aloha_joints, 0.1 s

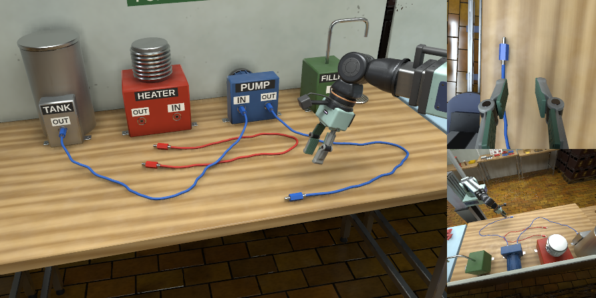R joints 55 88 3 18 20 -77 -63, 416 -384 104, 39 4 -92, 10 -99 0, 36. Torso joints 661. Base. Camera 804 460 684, -16 -83 -53, -98 20 -2
[0.954, 1.534, 0.003, 0.018, 0.354, -1.342, -1.106, 0.38, 0.661, 0.000, 0.000, 0.000]

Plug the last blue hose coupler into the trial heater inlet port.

[0.889, 1.487, 0.005, 0.020, 0.380, -1.325, -1.195, 0.38, 0.661, 0.000, 0.000, 0.000]
